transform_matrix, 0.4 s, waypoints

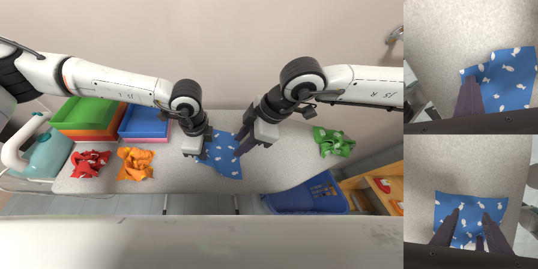R 374 -123 945, 5 21 -98, -98 19 -1, 50. L 355 -4 900, -2 -13 -99, 98 -18 0, 0. Base. Head 0 55. Camera 142 0 1340, 57 0 -82, 0 -100 0
right matrix: -0.183 -0.982 0.046 0.374 -0.959 0.189 0.209 -0.123 -0.214 -0.006 -0.977 0.945; gripper: 0.050
left matrix: 0.177 0.984 -0.022 0.355 0.975 -0.178 -0.134 -0.004 -0.136 0.003 -0.991 0.900; gripper: 0.000
base: 0.000 0.000 0.000
head: 0.001 0.959

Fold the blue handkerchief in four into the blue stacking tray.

right matrix: -0.184 -0.982 0.047 0.374 -0.959 0.189 0.209 -0.124 -0.214 -0.006 -0.977 0.945
left matrix: 0.176 0.984 -0.021 0.351 0.974 -0.178 -0.138 0.015 -0.139 0.004 -0.990 0.923
head: -0.001 0.958
